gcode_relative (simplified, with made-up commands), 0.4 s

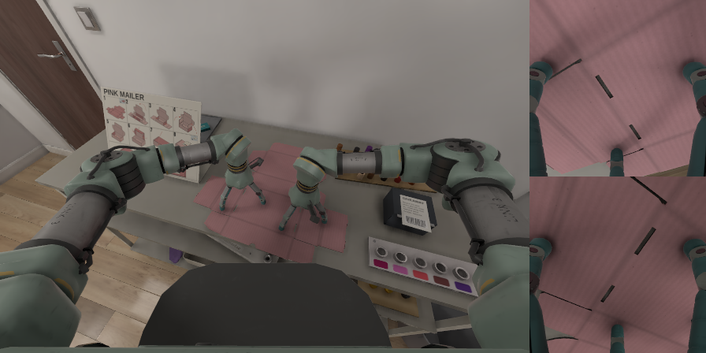R 462 -118 14, 0 0 -100, 34 94 0, 142, tips 0 -84 145, 72 42 146, -72 41 146. L 536 85 14, 1 0 -100, -34 -94 0, 142, tips 0 83 146, 72 -41 146, -72 -43 145. Base. Head 0 49. Camera 103 0 616, 66 0 -75, 0 -100 0

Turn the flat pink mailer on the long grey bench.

T1 G91 G1 X16.0 Y12.5 Z-0.2 A0.1 B0.0 C11.9 S142.1
T1 M100 (thumb) 0.0 1.4 0.2
T1 M100 (index) 0.4 -1.2 -0.5
T2 G91 G1 X-28.8 Y20.4 Z0.2 A0.0 B0.3 C12.5 S142.1
T2 M100 (thumb) 0.0 -0.1 1.0
T2 M100 (middle) -1.1 1.3 0.4
